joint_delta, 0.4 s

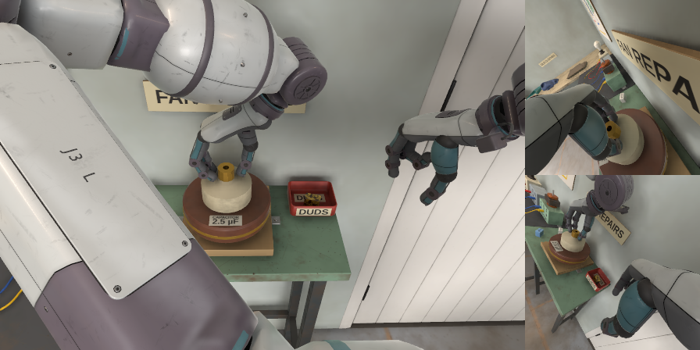R joints 130 46 -72 138 74 -85 65, 541 -22 1016, 0 0 -100, 88 48 1, 35, tips 21 20 154, 21 96 155, 9 54 92. L joints -9 138 43 118 97 -99 153, 642 310 957, 0 0 -100, 7 -100 0, 39, tips 22 -28 153, 33 -87 154, 9 -87 154. Torso joints 292. Base. Camera 75 273 1432, 75 -5 -65, -3 -100 4

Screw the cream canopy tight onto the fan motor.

R500501500500500501499501t500500500i501501500m500500499 L501499500504493503490487t500492500i500507500m500504500 B500500500
